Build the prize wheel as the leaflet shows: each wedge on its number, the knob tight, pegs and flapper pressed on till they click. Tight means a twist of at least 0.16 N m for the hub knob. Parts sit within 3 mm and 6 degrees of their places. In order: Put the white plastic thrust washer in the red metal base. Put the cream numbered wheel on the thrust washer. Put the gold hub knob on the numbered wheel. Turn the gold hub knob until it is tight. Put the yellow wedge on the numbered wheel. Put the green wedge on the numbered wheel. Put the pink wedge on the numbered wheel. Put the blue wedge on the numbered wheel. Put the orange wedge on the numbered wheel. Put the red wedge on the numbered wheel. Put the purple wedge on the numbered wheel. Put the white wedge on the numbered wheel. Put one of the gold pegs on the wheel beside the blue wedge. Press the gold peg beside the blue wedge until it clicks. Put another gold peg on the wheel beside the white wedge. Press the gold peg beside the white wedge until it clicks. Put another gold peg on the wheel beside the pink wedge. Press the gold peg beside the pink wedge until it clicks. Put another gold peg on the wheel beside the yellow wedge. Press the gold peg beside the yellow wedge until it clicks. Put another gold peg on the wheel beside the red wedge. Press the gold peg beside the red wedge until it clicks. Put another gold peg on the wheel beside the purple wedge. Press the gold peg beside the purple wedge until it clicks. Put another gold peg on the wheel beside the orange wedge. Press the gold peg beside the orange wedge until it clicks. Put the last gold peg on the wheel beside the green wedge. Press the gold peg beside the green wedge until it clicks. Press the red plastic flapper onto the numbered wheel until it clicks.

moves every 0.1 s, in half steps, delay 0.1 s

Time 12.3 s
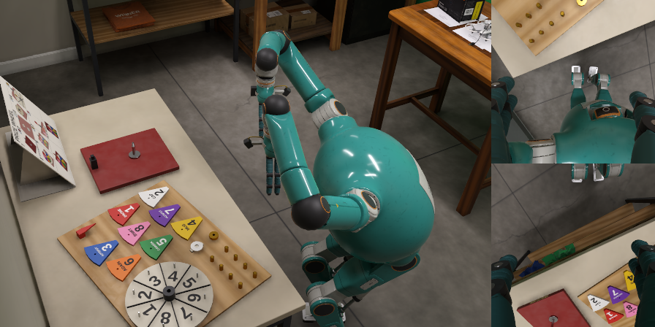C541 R527783632500600499505499400126t500425646i512574647m488574647e539749702 L530774556499600501495499600126t500575645i512426647m488426647e550746491

hold
R500494500e490504499 L500494500e490504501
R502482500e476508493 L502482500e472508506
R502466500500500502500e467504490 L502466502500500502500e464502508
R502452500e469494486 L502452500e475484511
R502446500e475484485 L504446500e490468509
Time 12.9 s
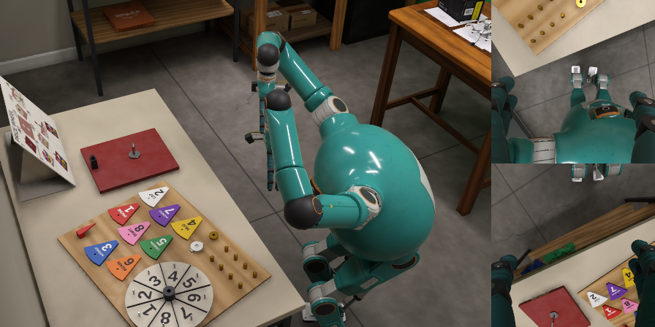C541 R527777632499600499505499400126t500425646i512574647m488574647e535750701 L530768556498600501495499600126t500575645i512426647m488426647e545747492

R502452500e483478487 L504452500e502458506
R502456500e489474491 L502456500e508456504
R502458500500500500500e494472492 L500458500500500500500e510456501
R500458500e500470494 L500458500e510456501
R498462500e506466498 L498462500e508460502
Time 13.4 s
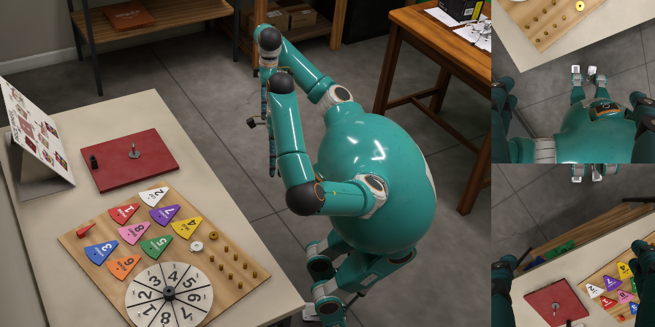C541 R528763632499600499505499400126t500425646i512574647m488574647e531742697 L531754556498600501495499600126t500575645i512426647m488426647e546734494

R498470500e508466500 L496470500e508464500
R496484500500500498500e510474503 L494484500500500498500e508472498
R494500500 L494500500
L496506500500500498500
R498502500
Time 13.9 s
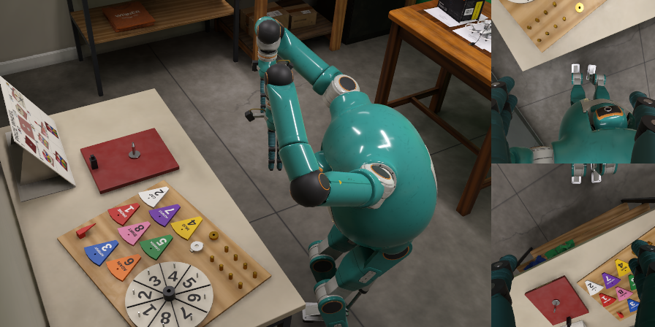C541 R527760632500600499505499400126t500425646i512574647m488574647e533738698 L530751556500600500495500600126t500575645i512426647m488426647e547729494

L502494500
R502496500500500500500
R500502500t500506500i500494500m500494500 L502498498
R496514500500502500500t500512500i500488500m500488500e509496510 L502500492
R490534505500504500500e521490521 L501500486
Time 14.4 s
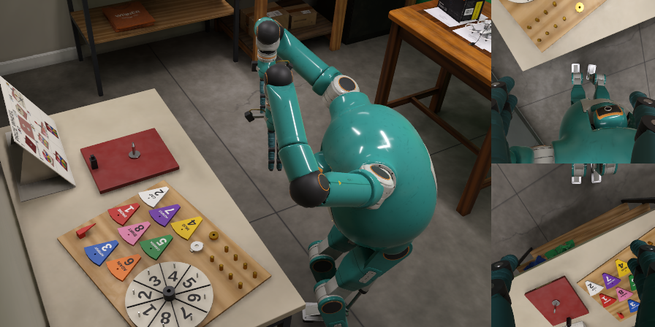C541 R526760632500600499505499400125t500428646i512570647m488570647e533737698 L530750556499600501495499600126t500575645i512426647m488426647e547728494

R484558509500508500500t500510499i500490499m500490499e522498529 L503498476e519500481
R477582511500510500500t500507500i500489500m500489500e510520528 L506498466e529500472
R471600512500510500500t500506500i500489500m500489500e501538526 L506498456e538498466
R467612512500510500500t500505500i500488500m500488500 L505500448e544500461
R467614514500510502500t500506500i500489500m500489500 L507498442e550498461
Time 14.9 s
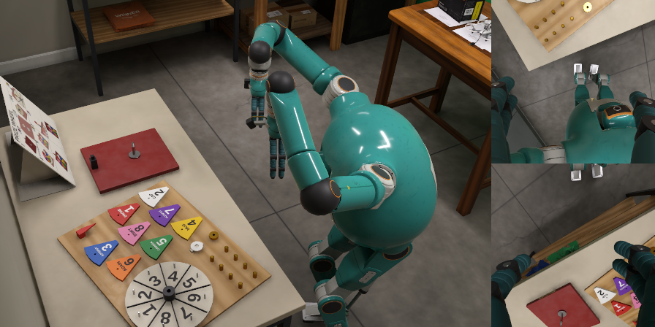C541 R520781635501600500498500400093t500442646i512553647m488553647e536741704 L531750547499600501495499600126t500575645i512426647m488426647e553728488

R467614516500512502500t500507500i500488500m500488500 L509498439e554498463
R467616514500512500500t500508500i500488500m500488500 L509500439e556500465
R467616514500510500500t500509500i500488500m500488500 L507500440e554500469
R467616514500510502500t500509500i500495500m500495500e491562511 L507498444e553498473
R469610514500510502500t500509500i500495500m500495500 L507498450e549498479
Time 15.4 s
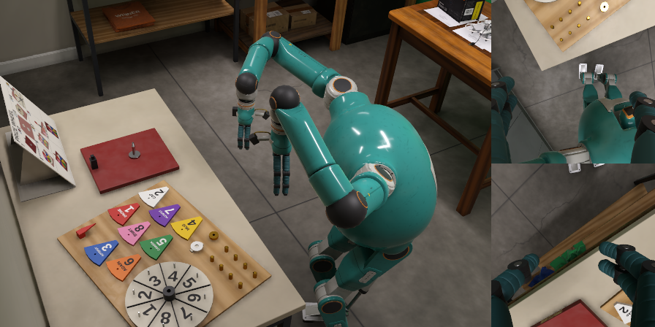C541 R511812638501600500487500401066t500453646i512536647m488536647e534755709 L533750531499600501495499600126t500575645i512426647m488426647e568728478

R473600512500510500500t500509500 L506500458e539500484
R476576509500510502500t500501500i500498500m500498500 L504498466e531498488
R484552507500506502500t500508499i500492499m500492499 L503498478e522496493
R492532504500504500500t500505500i500499500m500499500 L501500488e512498497
Rt500510499i500494499m500494499 L500500494
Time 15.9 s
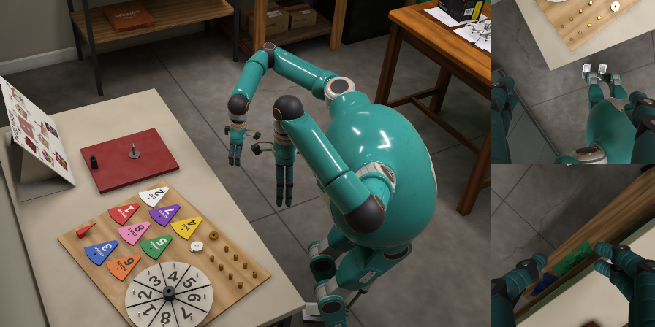C541 R505833641500600500480500402051t500463646i512530646m488530646e532767710 L534750522499600501496499600126t500575645i512426647m488426647e577728474

Rt500502500i500503500m500503500 L500500498
hold
R500500500
B501500502
B504502510
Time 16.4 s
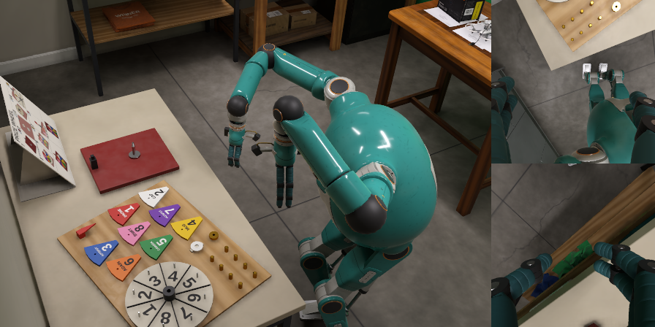C541 R505834641500600500479500402048t500467645i512532646m488532646e532768710 L534750522499600501495499600126t500575645i512426647m488426647e578728474

B508504523
B513506536
B518508548
B522511558
B525512567
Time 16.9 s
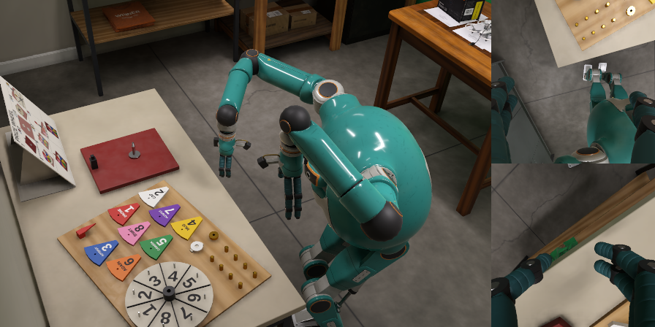C541 R492834621500600500493500400048t500467645i512532646m488532646e509768693 L539750507499600500481499598126t500575645i512426647m488426647e589728466

B526513572
B527514576
B527514576
B527513573
B525513568
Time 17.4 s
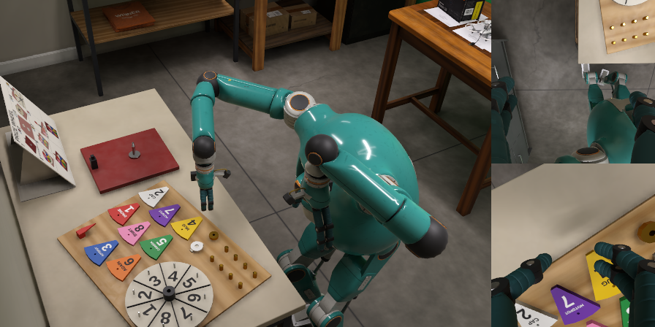C541 R478834582500600500519500402048t500467645i512532646m488532646e480768660 L552750483499600500457499590126t500575645i512426647m488426647e608728457

B523511562
B519509553
B515507542
B510505529
B506503515
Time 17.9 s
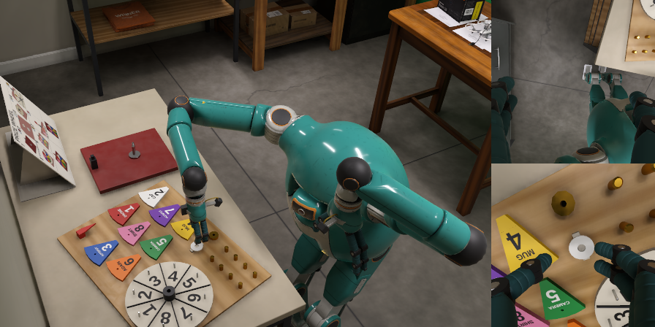C541 R474834548500600501539500408048t500467645i512532646m488532646e458768620 L567750466499600500439499579126t500575645i512426647m488426647e630728452

hold
hold
hold
hold
hold
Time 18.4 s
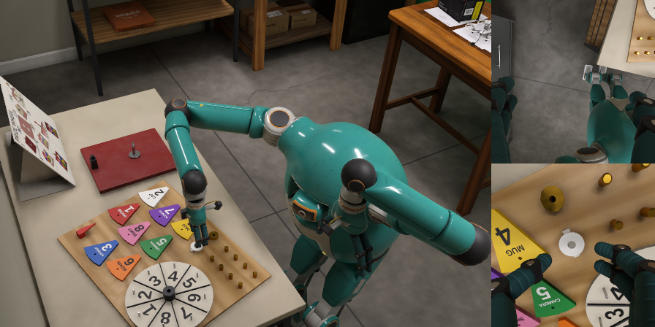C541 R474834547500600500539500408048t500467645i512532646m488532646e457768619 L567750466499600500439499579126t500575645i512426647m488426647e631728452

R498506500
R498514502
R498526502
R498536502
R498542500498500500500
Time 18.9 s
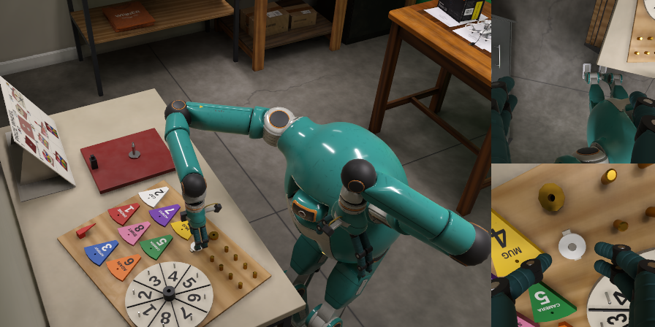C541 R474839547500600500539500408048t500467645i512532646m488532646e457770619 L567750466499600500439499579126t500575645i512426647m488426647e631728452

R498540500
R500530500
R500520500
R500510500
hold
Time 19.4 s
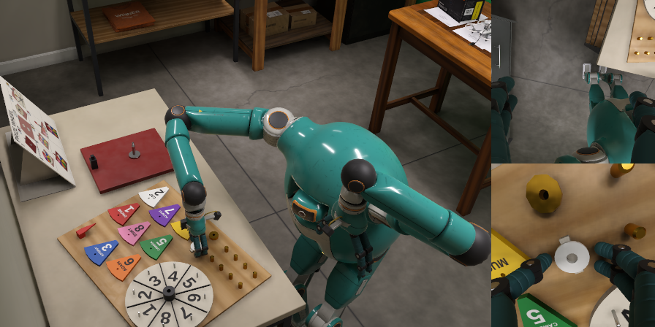C541 R474846547500600499539499408048t500467645i512532646m488532646e457774619 L567750466499600500439499579126t500575645i512426647m488426647e631728452

hold
Rt500505500i500496500m500496500
hold
hold
Rt500505500i500496500m500496500
Rt500505500i500496500m500496500
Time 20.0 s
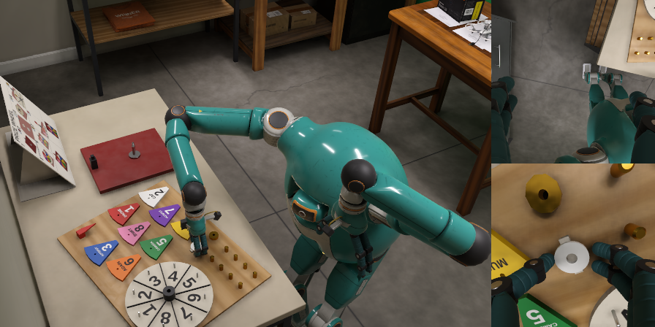C541 R474846547500600499539499408041t500471645i512529646m488529646e457774619 L567750466499600500439499579126t500575645i512426647m488426647e631728452

Rt500505500i500496500m500496500
Rt500505500i500496500m500496500
Rt500505500i500496500m500496500
Rt500501500i500501500m500496500
Rt500502499i500499500m500499500
Rt500506498i500497499m500498499
